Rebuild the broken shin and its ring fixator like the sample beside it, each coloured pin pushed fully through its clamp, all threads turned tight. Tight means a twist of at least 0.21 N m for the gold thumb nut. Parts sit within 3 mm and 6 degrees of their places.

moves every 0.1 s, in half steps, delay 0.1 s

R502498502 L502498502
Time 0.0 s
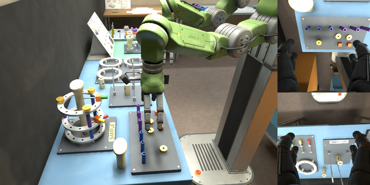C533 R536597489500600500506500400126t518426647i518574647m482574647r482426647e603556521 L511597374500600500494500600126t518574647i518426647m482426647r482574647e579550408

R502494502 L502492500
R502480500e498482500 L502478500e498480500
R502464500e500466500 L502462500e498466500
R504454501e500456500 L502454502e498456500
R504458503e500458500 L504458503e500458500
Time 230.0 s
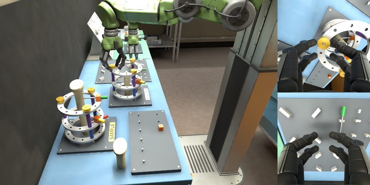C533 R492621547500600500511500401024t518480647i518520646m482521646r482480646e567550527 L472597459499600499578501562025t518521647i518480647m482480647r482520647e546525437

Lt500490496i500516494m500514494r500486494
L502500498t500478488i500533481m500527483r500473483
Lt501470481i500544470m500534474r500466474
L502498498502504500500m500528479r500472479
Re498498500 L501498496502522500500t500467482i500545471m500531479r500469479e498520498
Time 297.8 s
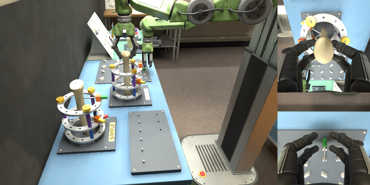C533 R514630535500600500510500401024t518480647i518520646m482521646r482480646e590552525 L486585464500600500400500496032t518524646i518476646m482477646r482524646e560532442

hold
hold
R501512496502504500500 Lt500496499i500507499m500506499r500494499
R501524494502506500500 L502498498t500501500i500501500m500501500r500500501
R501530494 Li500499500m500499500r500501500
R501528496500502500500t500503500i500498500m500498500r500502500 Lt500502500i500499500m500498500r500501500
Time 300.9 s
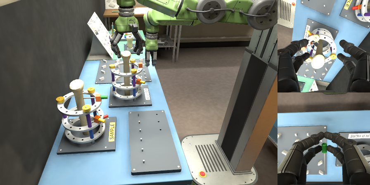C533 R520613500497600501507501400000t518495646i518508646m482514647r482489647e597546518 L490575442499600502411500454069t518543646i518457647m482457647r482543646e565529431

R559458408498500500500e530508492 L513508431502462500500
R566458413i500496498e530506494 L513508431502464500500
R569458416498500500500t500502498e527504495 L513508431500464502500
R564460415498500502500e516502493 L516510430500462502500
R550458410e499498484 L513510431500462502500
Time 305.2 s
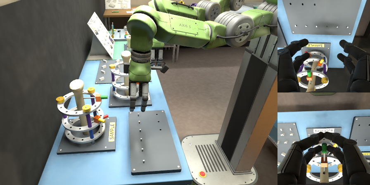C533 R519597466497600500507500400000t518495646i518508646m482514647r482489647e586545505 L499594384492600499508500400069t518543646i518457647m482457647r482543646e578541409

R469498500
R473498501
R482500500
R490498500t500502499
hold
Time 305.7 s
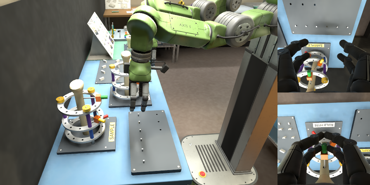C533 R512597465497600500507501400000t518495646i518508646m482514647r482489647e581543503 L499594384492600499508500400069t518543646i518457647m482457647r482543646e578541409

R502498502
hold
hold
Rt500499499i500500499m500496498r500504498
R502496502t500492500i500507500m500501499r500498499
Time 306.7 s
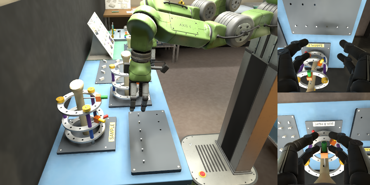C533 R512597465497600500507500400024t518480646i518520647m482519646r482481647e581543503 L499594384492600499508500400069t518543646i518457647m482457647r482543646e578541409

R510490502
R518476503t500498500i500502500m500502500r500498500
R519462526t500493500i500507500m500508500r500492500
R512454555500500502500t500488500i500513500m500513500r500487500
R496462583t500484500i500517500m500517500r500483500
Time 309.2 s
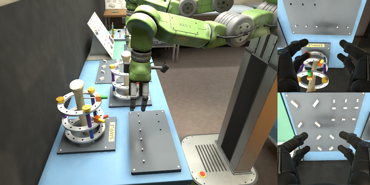C533 R488594544491600499507500400069t518457647i518543647m482543647r482457647e568543531 L500594384491600499508500400069t518543646i518457647m482457647r482543646e578541409

R502498500
hold
hold
hold
hold
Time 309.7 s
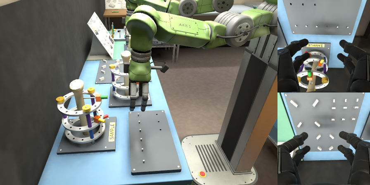C533 R487594544491600499507500400069t518457647i518543647m482543647r482457647e568543531 L499594384492600499508500400069t518543646i518457647m482457647r482543646e578541409

hold
hold
hold
hold
hold
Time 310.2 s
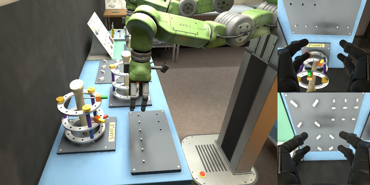C533 R487594544491600499507500400069t518457647i518543647m482543647r482457647e568543531 L499594384492600499508500400069t518543646i518457647m482457647r482543646e578541409

done
